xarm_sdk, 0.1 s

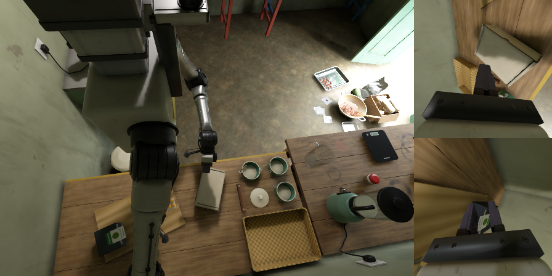R -141 -441 136, -52 -62 -59, -29 -52 80, 24. L 197 -157 223, -11 -70 -71, 11 70 -71, 0. Base. Camera 140 -373 1192, 8 37 -93, 99 -11 4
right.set_servo_cartesian([-140.8, -440.5, 136.1, 126.1, 5.2, -36.2])
right.set_gripper_position(221)
left.set_servo_cartesian([197.2, -157.3, 222.8, -135.0, 0.0, 171.4])
left.set_gripper_position(0)
base.move(0.0, 0.0, 0.0)

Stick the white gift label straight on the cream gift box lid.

right.set_servo_cartesian([-164.6, -423.7, 141.4, 117.4, 5.7, -50.6])
left.set_servo_cartesian([197.2, -157.4, 222.9, -135.0, 0.1, 171.4])
left.set_gripper_position(1)
base.move(0.0, 0.1, 0.0)
